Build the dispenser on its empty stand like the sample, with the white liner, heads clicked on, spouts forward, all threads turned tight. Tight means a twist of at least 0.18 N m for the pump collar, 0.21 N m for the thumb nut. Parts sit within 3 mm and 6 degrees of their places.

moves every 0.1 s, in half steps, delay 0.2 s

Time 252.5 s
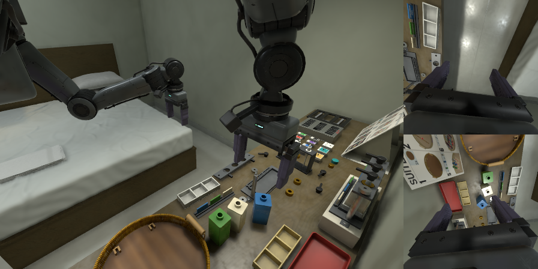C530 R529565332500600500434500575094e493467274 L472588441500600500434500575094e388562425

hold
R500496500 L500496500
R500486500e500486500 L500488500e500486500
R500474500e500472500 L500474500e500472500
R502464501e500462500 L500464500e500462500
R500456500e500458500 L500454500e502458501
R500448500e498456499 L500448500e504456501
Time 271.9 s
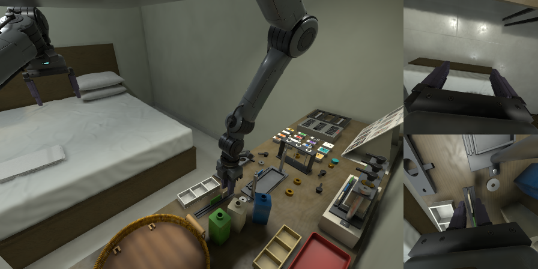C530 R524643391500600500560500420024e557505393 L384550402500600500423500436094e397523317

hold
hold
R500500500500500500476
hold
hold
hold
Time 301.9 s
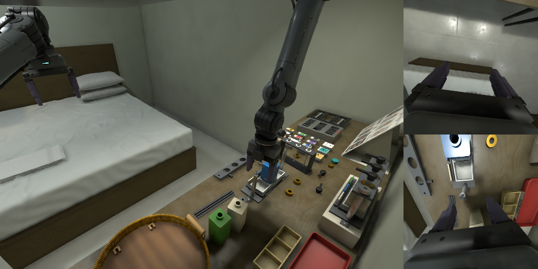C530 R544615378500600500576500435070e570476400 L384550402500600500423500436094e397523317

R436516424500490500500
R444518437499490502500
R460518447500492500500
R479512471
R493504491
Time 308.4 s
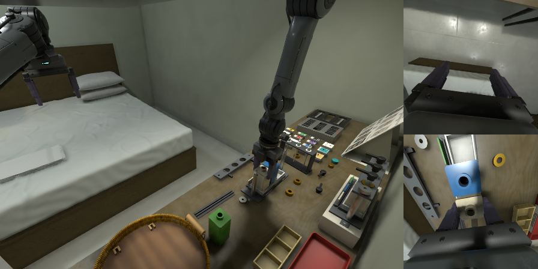C530 R558628399500600500566500425052e568482400 L384549402500600500423500436094e397523317

R500504500500500500515
hold
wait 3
R501502498
hold
hold
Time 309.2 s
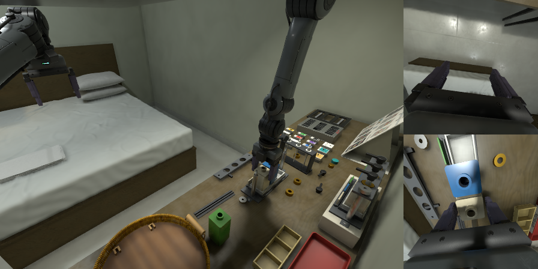C530 R558628399500600500566500425067e568483400 L384550402500600500423500436094e397523317

R500500500
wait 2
R492470493500500500504
R482444480
R464448459
R439466433
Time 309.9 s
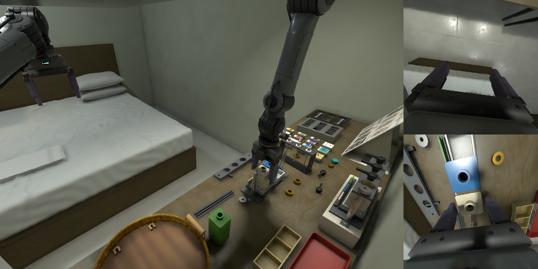C530 R557622397500600500566500425067e569477401 L384549402500600500423500436094e397523317

R430478419
R429482421e496516499
R426488422
R426494422
R430504419
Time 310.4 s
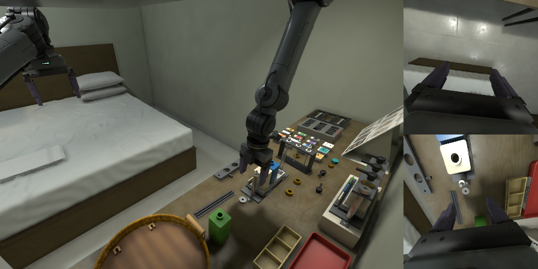C530 R536615375500600500566500425071e569478401 L384549402500600500423500436094e397523317

R430510419
R427514420
R431516421
R439518433
R453518447
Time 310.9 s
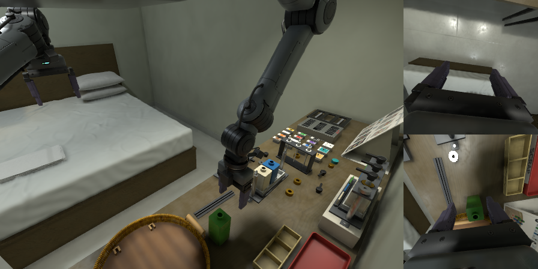C530 R517618352500600500566500425071e565495393 L384549402500600500423500436094e397523317

R474510471
R492504493
hold
hold
R500502506500498500500
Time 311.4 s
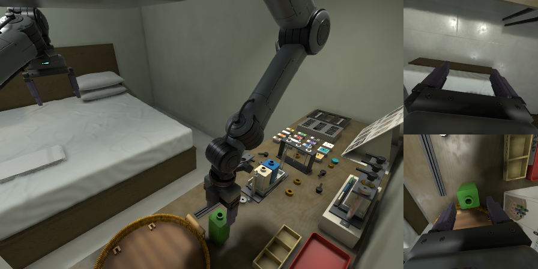C530 R512620347500600500566500425071e562503388 L384549402500600500423500436094e397523317

R500506511
R499520508
R499532502
R501538498
R500536500
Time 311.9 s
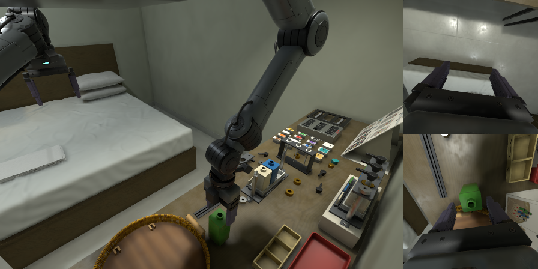C530 R512624349500600500566500425071e561504388 L384550402500600500423500436094e397523317

R500524500
R500512500e490506503
hold
hold
hold
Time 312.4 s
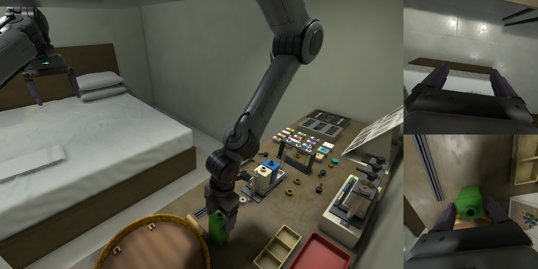C530 R512630349500600500566500425071e559508387 L384550402500600500423500436094e397523317

R500502500500500500460
R500502500500500500460
R500500500500500500460
hold
hold
R500500500500500500460
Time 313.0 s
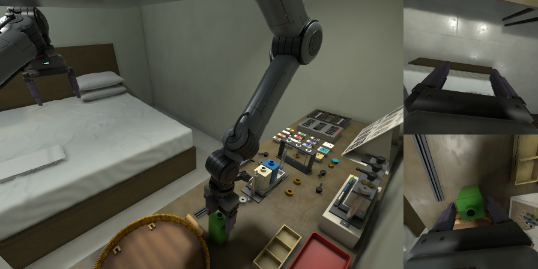C530 R512630349500600500566500425058e559508387 L384550402500600500423500436094e397523317

R500500500500500500490
R500500500500500500490
R500500500500500500490
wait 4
R514476507
R532452516
R555444529
R567446537
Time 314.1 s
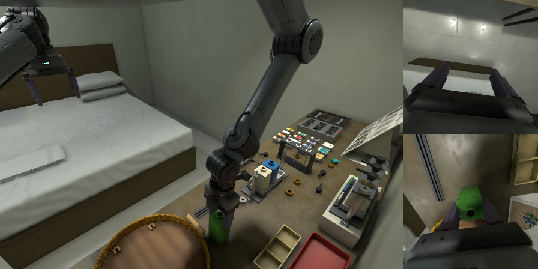C530 R514627350500600500566500425052e562503389 L384550402500600500423500436094e397523317

R573446544
R575446546
R573448550
R571448551
R567446554
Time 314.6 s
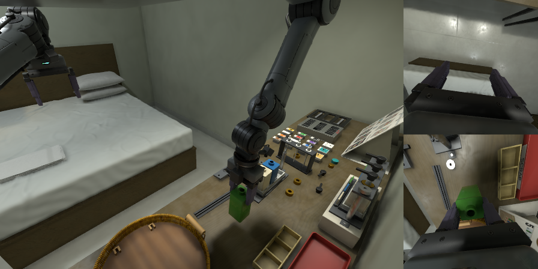C530 R533611361500600500566500425052e570480398 L384550402500600500423500436094e397523317

R565446556
R565448560
R565450562
R564460568
R563470572
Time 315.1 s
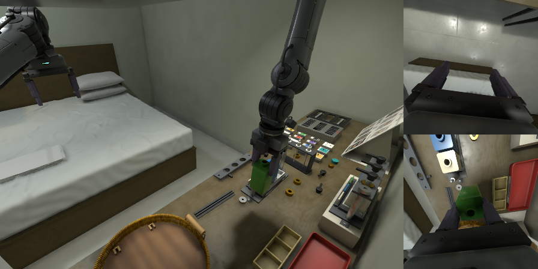C530 R552596377500600500566500425052e571455405 L384550402500600500423500436094e397523317

R561480578
R562490580
R559494583
R554494586
R550496591
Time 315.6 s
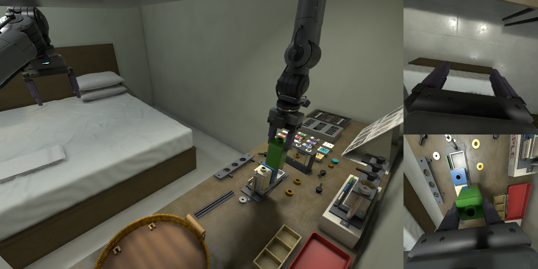C530 R571590400500600500566500425052e569445407 L384550402500600500423500436094e397523317

R544508584
R529546555
R513584524
R502602505
R499600502
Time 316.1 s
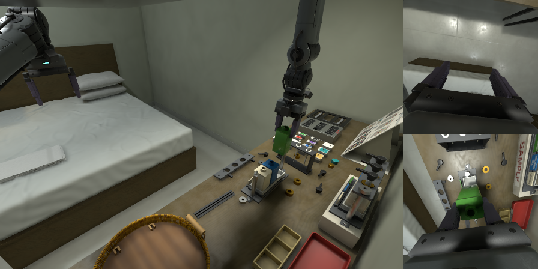C530 R580599418500600500566500425052e570455406 L384550402500600500423500436094e397523317

R498588499
R499570497
R499538497
R500512500
R501500503
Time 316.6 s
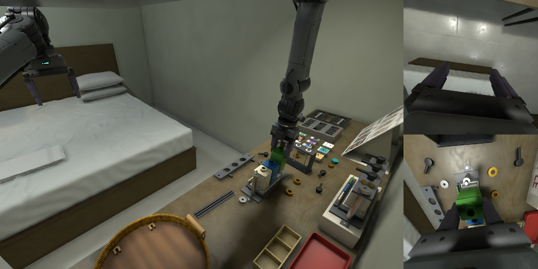C530 R580620418500600500566500425052e569477402 L384550402500600500423500436094e397523317

hold
hold
R500502500
R501508503500502500500
R500516500
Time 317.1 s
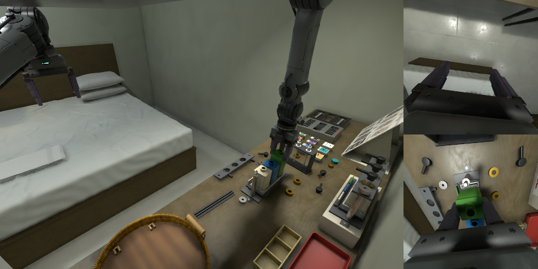C530 R580620418500600500566500425052e569477401 L384550402500600500423500436094e397523317

R498520499
R500524500
R500524500
R500518500
R500512500
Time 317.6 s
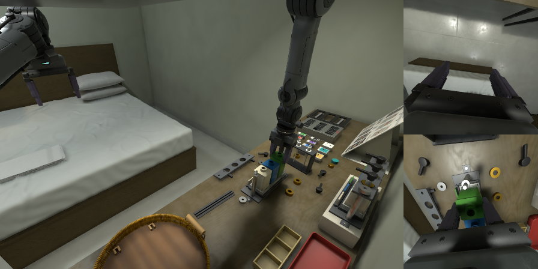C530 R580626418500600500566500425052e567484400 L384550402500600500423500436094e397523317

hold
hold
hold
R500504500500500500515
hold
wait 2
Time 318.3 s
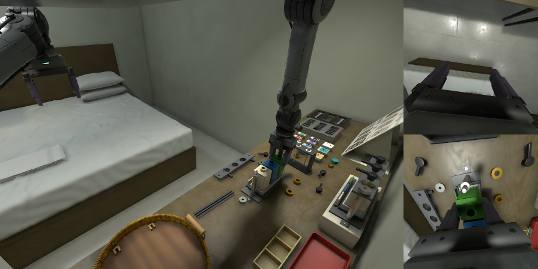C530 R580628418500600500566500425052e567485399 L384550402500600500423500436094e397523317

hold
R500498500
hold
hold
hold
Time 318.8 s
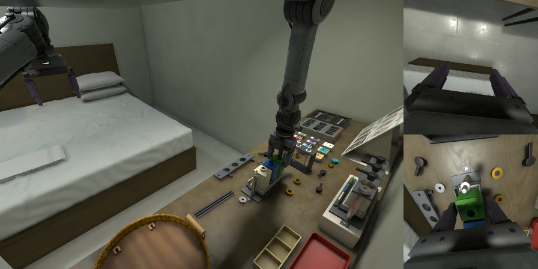C530 R580628418500600500566500425067e567485399 L384550402500600500423500436094e397523317

L500502500
L500504500
Re502498507 L500510500e500510500
Re503496510 L500516500e500518500
R500498500e505496508 L500518500e500522500
Re508494507 L500520500e500522500
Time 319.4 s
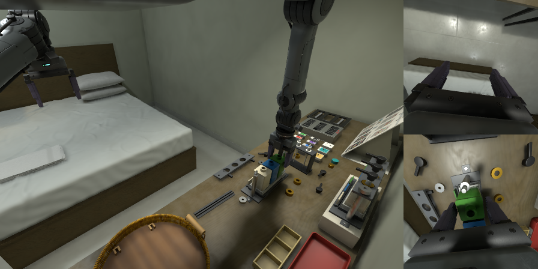C530 R580628418500600500566500425067e567485400 L384552402500600500423500436094e397525317

Re508496507 L500528500e500528500
Re507496509 L500532500e500532500
Re507496509 L500534500e500536500
Re507496509 L500536500e500538500
R500498500e505496508 L500538500e500540500
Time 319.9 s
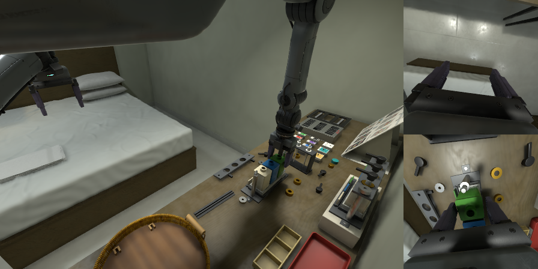C530 R580628418500600500566500425067e569484403 L384561402500600500423500436094e397533317

Re505498508 L500540500e500540500
Re504498508 L500542500e500540500
Re502500507 L500544500e500540500
Re500500506 L500544500e500540500
Re500500506 L500542500e500540500
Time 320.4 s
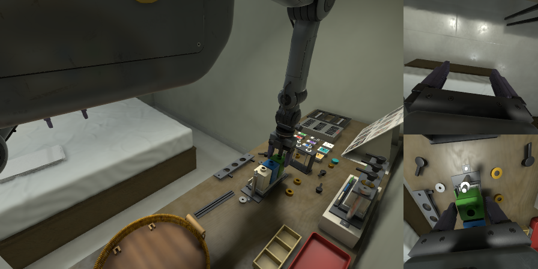C530 R580628418501600500566500425067e570483405 L384571402500600500423500436094e398545317

Re498500506 L500540500e500540500
Re498500506 L500538500e500540500
R501502498e497502503 L500536500e500540500
R500502500e497502503 L500534500e499538502
Re497502503 L500530500e499534502
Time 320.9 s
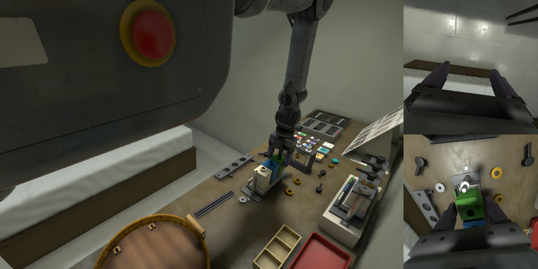C530 R580628418501600500566500425067e570483406 L384583402500600500423500436094e398556317

Re497500501 L500524500e500528500
Re497502501 L500522500e500522500
Re497502501 L500518500e500516500
R500502500 L500514500e500512500
L500508500e500508500
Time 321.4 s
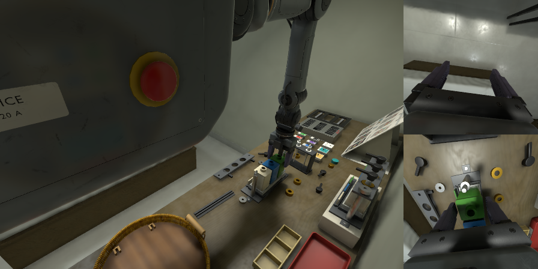C530 R580628418500600500566500425067e569483407 L384589402500600500423500436094e397563317

hold
hold
R500496500
R500474500
R504448501500498500466
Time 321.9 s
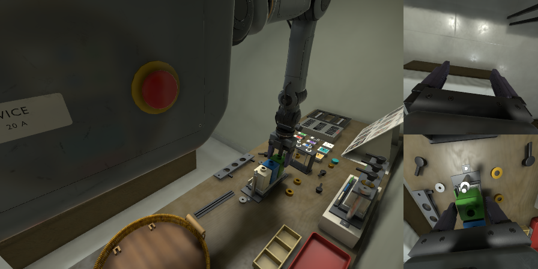C530 R580628418500600500566500425067e569483407 L384590402500600500423500436094e397564317

R513428505499492502500
R528422510499482502500
R555444518500464500500
R578474524500446500500
R590494529500440500500
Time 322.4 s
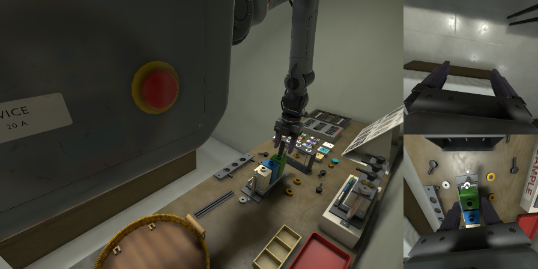C530 R587610421500600500577500436034e565469407 L384590402500600500423500436094e397564317

R592504529500438500500
R591508531500438500500
R589512530500440500500
R578514524500448500500
R559514519500460500500
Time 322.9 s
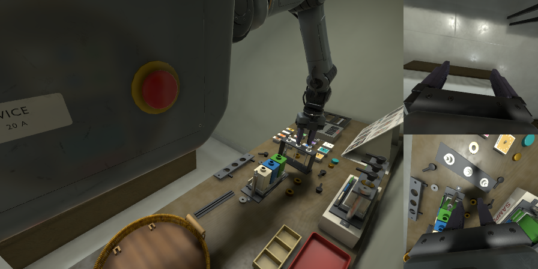C530 R615611430499600499600500495033e568481408 L384590402500600500423500436094e397564317

R532510512501478498500
hold
hold
hold
R496502505
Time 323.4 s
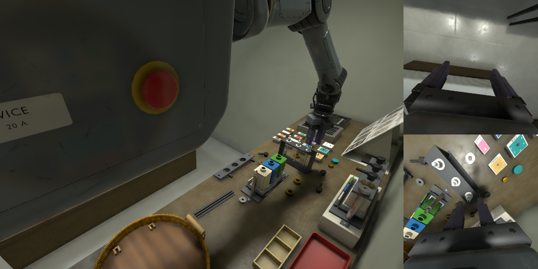C530 R620613431500600499600500509033e569488406 L384590402500600500423500436094e397564317

R492508510
R493520508
R497530501
R501536498
R500534500
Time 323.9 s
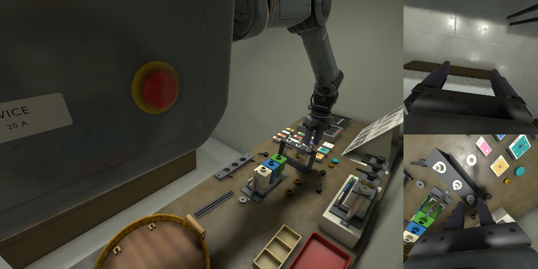C530 R619617433500600499600500509033e570492406 L384590402500600500423500436094e397564317

R500524500
R500512500
hold
R499502502
R500500500502500501468
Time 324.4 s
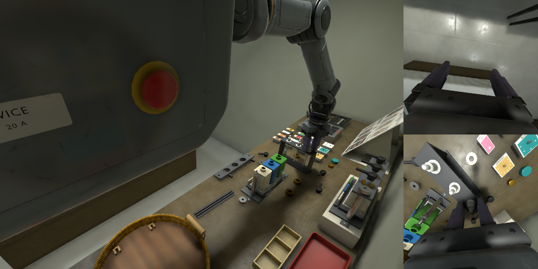C530 R619623433500600500600500509033e571497405 L384590402500600500423500436094e397564317

R500500500
hold
hold
hold
hold
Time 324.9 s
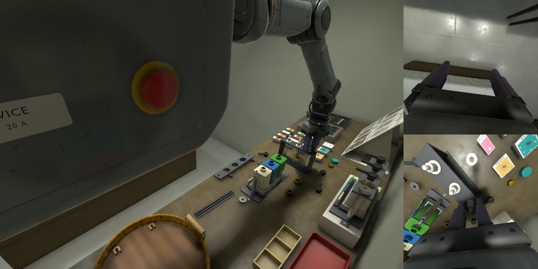C530 R619623433500600500600500509013e571497405 L384590402500600500423500436094e397564317

hold
hold
R500472500
R500442500
R501418503
R500408500
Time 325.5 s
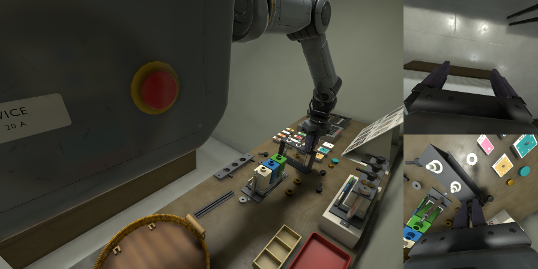C530 R619614433500600501600500509013e570491406 L384590402500600500423500436094e397564317

R500402500
R496404499497502501500
R480412491497504501500
R459426479499508502500
R435454468499514502500
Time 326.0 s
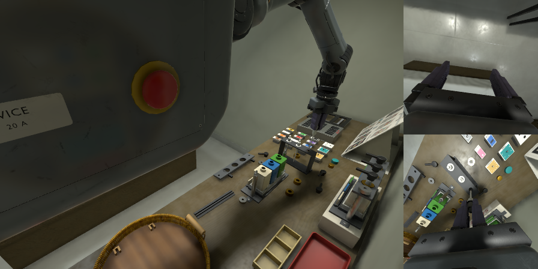C530 R618590432500600500600500507013e563469409 L384590402500600500423500436094e397564317

R419482460499516502500
R411498457500516500500
R411504457500518500500
R411510457497518501500
R411518457499518502500
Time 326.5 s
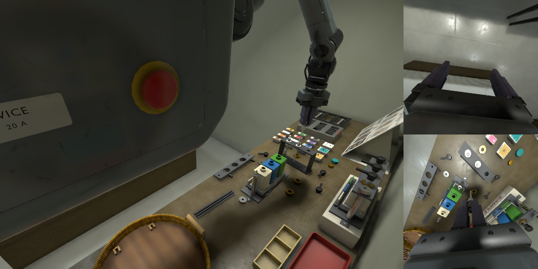C530 R596585421500600500600500492013e552452409 L384590402500600500423500436094e397564317

R413524458500518500500
R417526459500516500500
R431528466500514500500
R448526474499510502500
R471516485
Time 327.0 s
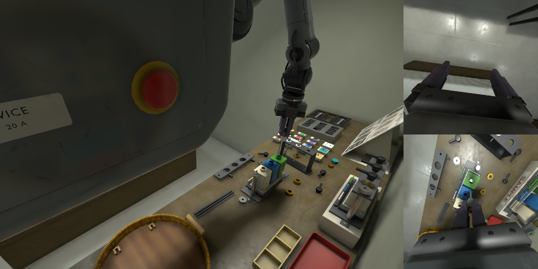C530 R573591410500600500597500476013e550449408 L384590402500600500423500436094e397564317

R492506497500502500500
hold
R500500500
hold
R500506500
R499516502
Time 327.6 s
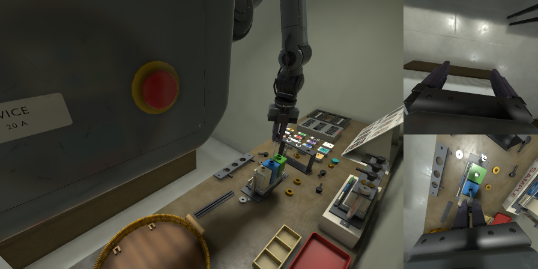C530 R569593408500600500597500474013e551450409 L384590402500600500423500436094e397564317

R499536502
R500556500
R500568500
R500570500
R500556500
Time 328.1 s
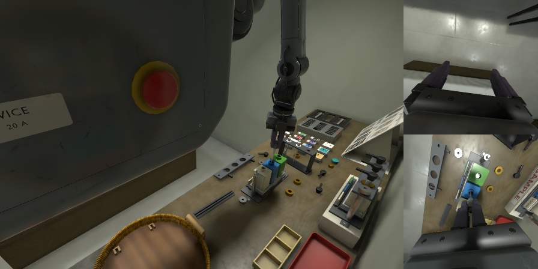C530 R569605409499600500597501474013e557461410 L384590402500600500423500436094e397564317

R500538500
R500526500
R500520500
R500518500
R500518500
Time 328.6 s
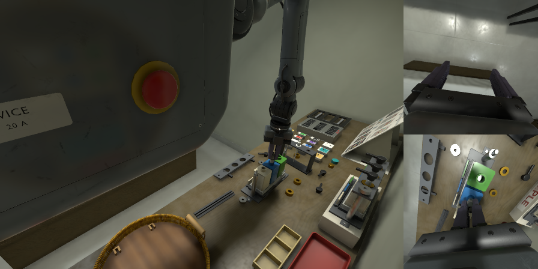C530 R569616409500600500597500474013e562471411 L384590402500600500423500436094e397564317

R500514500
R500508500
R500504500
hold
R500502500
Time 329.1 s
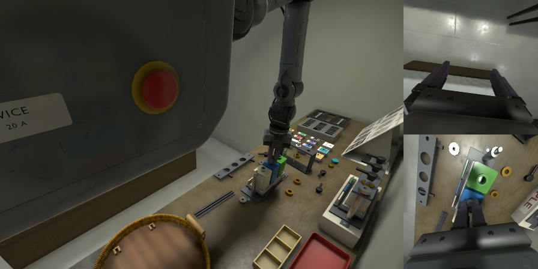C530 R569619409500600500597500474013e563474410 L384590402500600500423500436094e397564317

hold
R500502500500500500518
hold
hold
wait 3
R502474501
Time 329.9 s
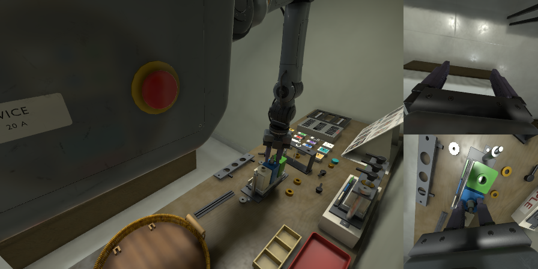C530 R569619409500600500597500474031e563474410 L384590402500600500423500436094e397564317

R505448504
R521442518500504500500
R540450530500510500500e478462503
R559472543500514500500
R573492552498516499500
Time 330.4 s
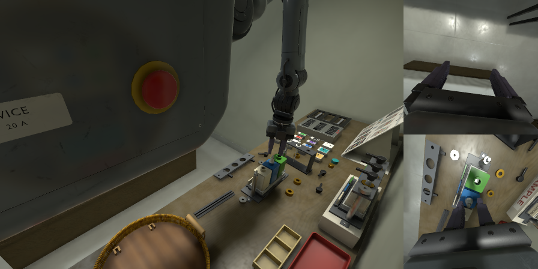C530 R574608412500600500596500470031e558464411 L384590402500600500423500436094e397564317

R575502557499518502500
R575504557500518500500
R574510555500516500500
R574514555500516500500
R576516555501518498500
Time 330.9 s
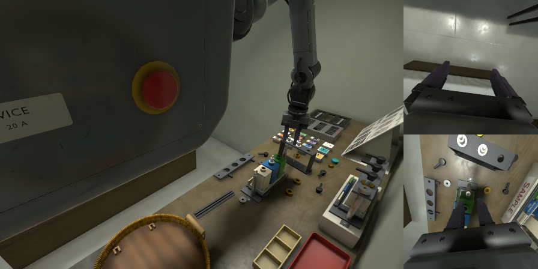C530 R595608428499600499589500455031e562470410 L384590402500600500423500436094e397564317

R572518554501516498500
R562518546501514498500
R546516536503510499500
R525510520502506501500
R509504505
